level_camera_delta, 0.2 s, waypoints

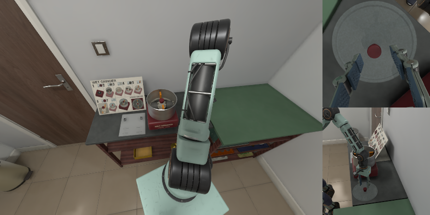R 265 630 526, 1 100 -1, -48 0 -88, 56. Base. Camera 713, 0 75 67, 100 0 0

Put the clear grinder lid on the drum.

R501515503500500500500 B500500500
